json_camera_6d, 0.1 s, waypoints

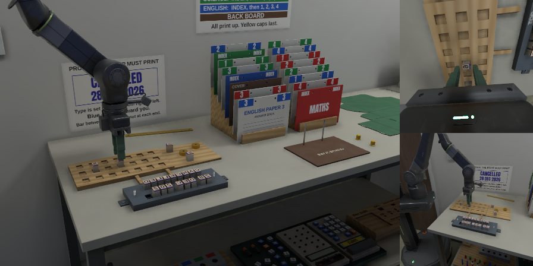R -229 56 1081, 1 93 36, 45 32 -84, 31. Base. Camera 1343, 0 -93 -36
{"arm": {"position": [-0.229, 0.056, 1.081], "rotation": [0.895, -0.164, 0.414, 0.445, 0.315, -0.838], "gripper": 0.031}, "base": [0.000, 0.000, 0.000]}

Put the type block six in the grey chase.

{"arm": {"position": [-0.229, 0.067, 1.085], "rotation": [0.891, -0.159, 0.424, 0.453, 0.321, -0.832], "gripper": 0.031}, "base": [0.000, 0.000, 0.000]}
